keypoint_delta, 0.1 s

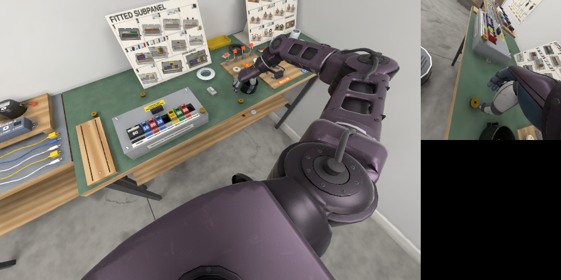R 145 454 489, -1 100 0, -100 -1 -3, 36, tips 13 14 104, 18 64 105, 3 63 105, -10 64 102, -23 66 92. Base. Camera 1380, 0 88 47, 100 0 0

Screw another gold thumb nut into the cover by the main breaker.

R503527502506501502497501501t500500499i500500500m500500500l500500500 B500500500
